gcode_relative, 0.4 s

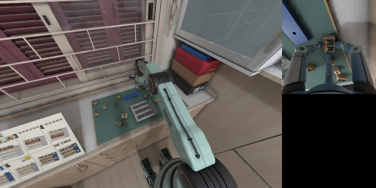R 657 -79 37, 0 0 -100, 58 -81 0, 34, tips 0 -26 147, 23 13 147, -20 11 147. Base. Camera 49 179 685, 60 -26 -75, -40 -92 0

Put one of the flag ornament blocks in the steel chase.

G91 G1 X-5.5 Y2.4 Z16.0 A0.0 B0.0 C0.5 S14.4
M100 (thumb) 0.0 6.5 -1.9
M100 (index) -5.0 -2.9 -1.4
M100 (middle) 2.2 -1.7 -2.0
